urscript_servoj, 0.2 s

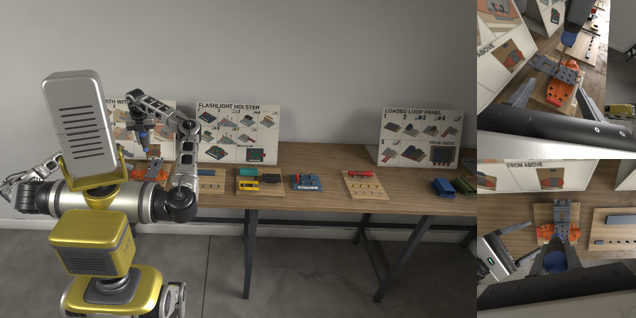R joints 104 0 -87 60 -80 100 48, 496 32 186, 1 0 -100, 23 -97 1, 29. L joints 45 49 -43 105 -84 60 -37, 477 104 87, 23 -79 -57, -96 -28 0, 80. Torso joints 382. Base. Camera -571 -389 916, 80 0 -60, 3 -100 4
servoj([1.8164, 0.0068, -1.5136, 1.0436, -1.3963, 1.7407, 0.8305]) # right
rq_move(188) # right
servoj([0.7898, 0.8507, -0.7421, 1.8396, -1.4661, 1.0464, -0.6452]) # left
rq_move(70) # left
set_torso([0.382])
set_base([0.000, 0.000, 0.0000])

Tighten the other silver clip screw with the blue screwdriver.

servoj([1.8404, -0.0019, -1.5670, 1.0227, -1.3415, 1.7144, 1.3098]) # right
rq_move(208) # right
servoj([0.7901, 0.8503, -0.7422, 1.8386, -1.4659, 1.0468, -0.6456]) # left
